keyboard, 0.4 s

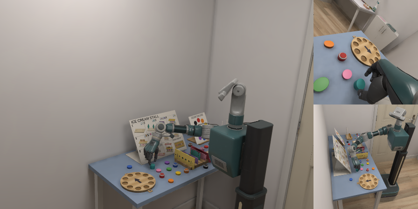R 6 862 1654, 1 100 0, -55 0 -84, 25, tips 15 19 124, 15 75 125, 7 43 74, -10 40 66, -21 39 59. Base. Camera 910, 1 28 96, 100 -4 0

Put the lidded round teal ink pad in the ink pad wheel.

> d1 f17 w1 x1
